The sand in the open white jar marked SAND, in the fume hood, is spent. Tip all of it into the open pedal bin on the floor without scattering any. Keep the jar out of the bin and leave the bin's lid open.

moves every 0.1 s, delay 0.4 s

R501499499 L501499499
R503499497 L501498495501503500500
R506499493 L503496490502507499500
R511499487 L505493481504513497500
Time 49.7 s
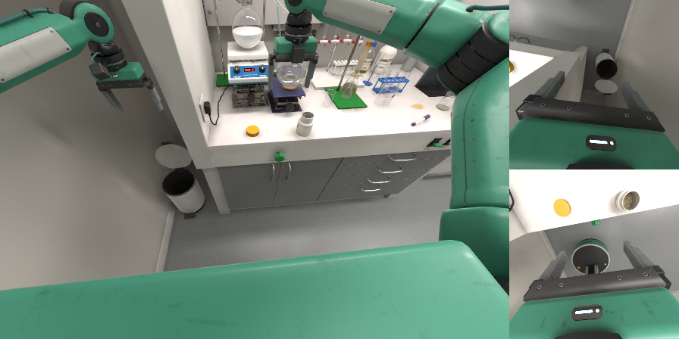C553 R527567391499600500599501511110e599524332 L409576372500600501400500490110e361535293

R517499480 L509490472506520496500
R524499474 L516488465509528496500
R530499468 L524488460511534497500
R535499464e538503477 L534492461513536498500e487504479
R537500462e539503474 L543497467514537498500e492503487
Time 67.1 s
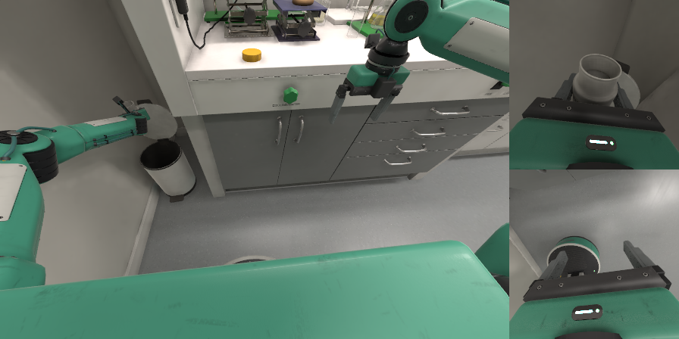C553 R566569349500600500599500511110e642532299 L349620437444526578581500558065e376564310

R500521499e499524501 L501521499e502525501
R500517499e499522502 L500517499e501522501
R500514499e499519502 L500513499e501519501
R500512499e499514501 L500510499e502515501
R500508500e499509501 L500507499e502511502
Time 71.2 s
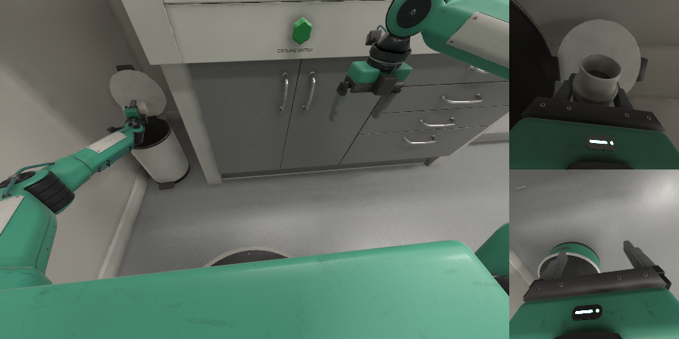C553 R566567350500600500599500511110e642531299 L355616441465503593506400505065e372587300

L500493498516500478500
L498492498516499479500
L497492497516499480500
L497492497515500479500
L495492495515500479500
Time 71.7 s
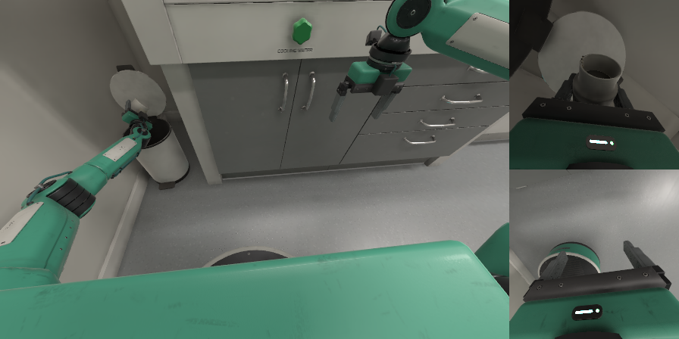C553 R566567350500600500599500511110e642531299 L355614441462487591457415470065e378595301

L494492495515500479500
L494494494515499480500
L494494494516499480500e506501504
L493495494516500479500
L492495494515500479500
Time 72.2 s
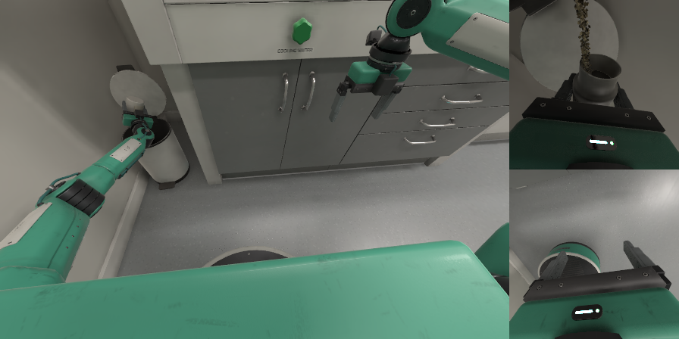C553 R566567350500600500599500511110e642531299 L353610440454478586430448450065e382598302

L493497494515500480500
L494497494515500480500
L494498495515500480500
L495499496514499481500
L497500497511499484500
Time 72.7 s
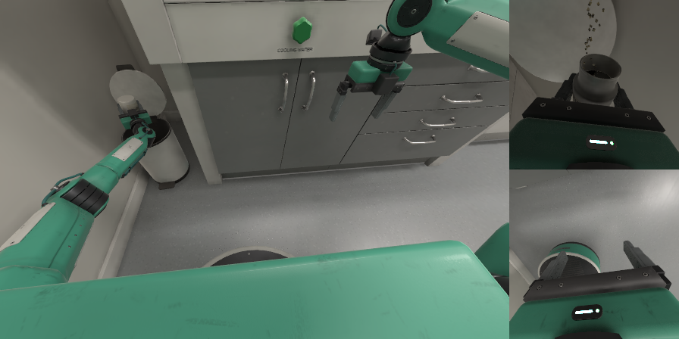C553 R566567350500600500599500511110e642531299 L350608437445475580419493442065e383599303

L498499497508500488500
L499499497505500493500
L499499498503500497500
hold
hold
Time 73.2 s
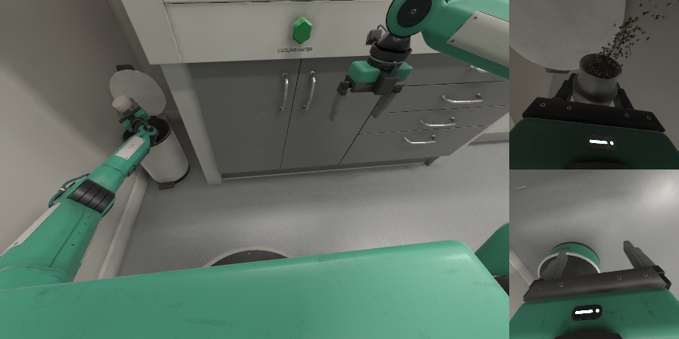C553 R566567350500600500599500511110e642531299 L347608435436476573424535445065e387600304

hold
hold
hold
L501499500
hold
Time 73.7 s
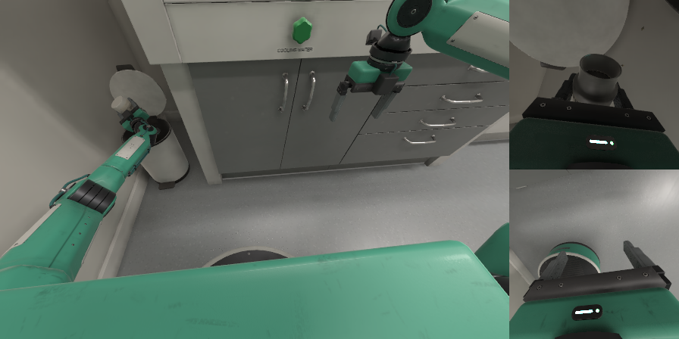C553 R566567350500600500599500511110e642531299 L346608435435477572427542447065e387601304

hold
L500498499
hold
hold
hold
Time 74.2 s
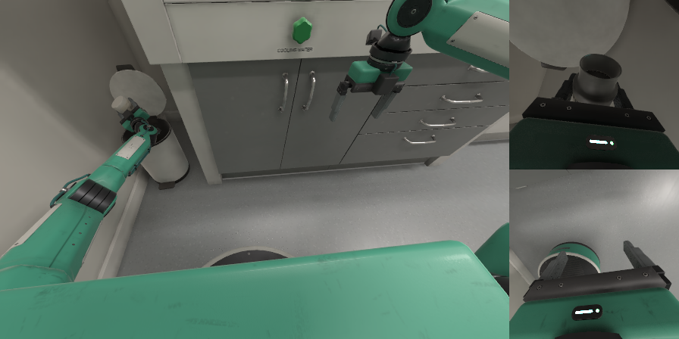C553 R566567350500600500599500511110e642531299 L347608435435477572427542447065e387601304

hold
L500499498503500496500
L499499498506500492500
L499499498509500487500
L498499498511500484500
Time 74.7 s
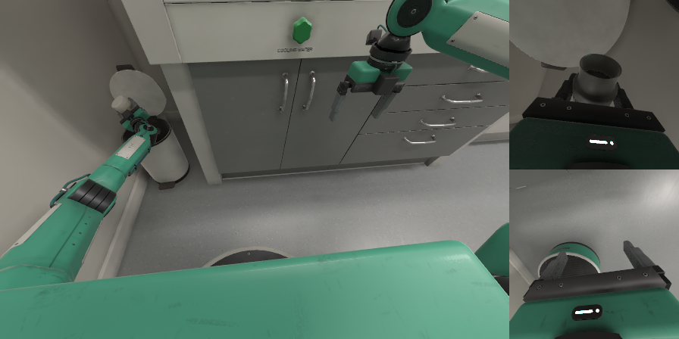C553 R566567350500600500599500511110e642531299 L347608435435477572427542447065e387601304

L499500498510500486500
L499499498508499490500
L499499499505499494500
hold
hold
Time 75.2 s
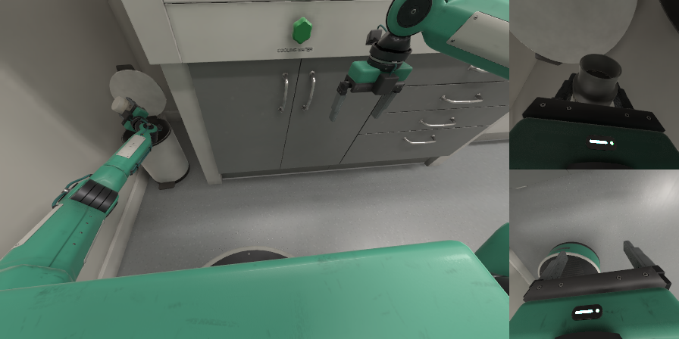C553 R566567350500600500599500511110e642531299 L346608435431480570435560453065e388602305

hold
hold
hold
hold
hold
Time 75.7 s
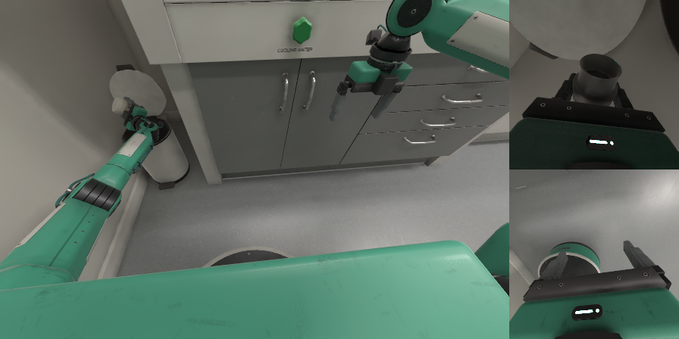C553 R566567350500600500599500511110e642531299 L346608434429481567442570458065e390602305

hold
hold
hold
hold
hold
